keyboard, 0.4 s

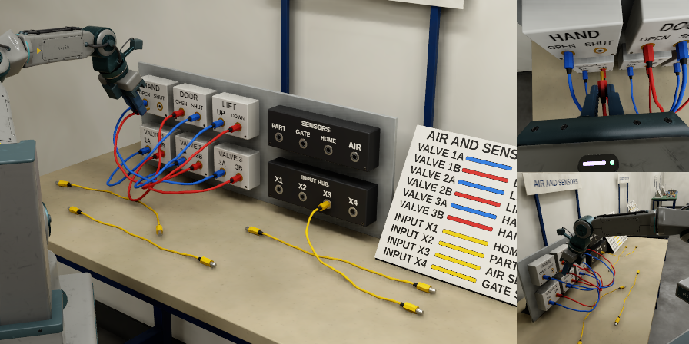R -309 636 2078, 33 86 39, 77 0 -64, 14. Base. Camera 847, 0 36 93, 100 1 0

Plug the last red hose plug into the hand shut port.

> d3 f3 w7 x13
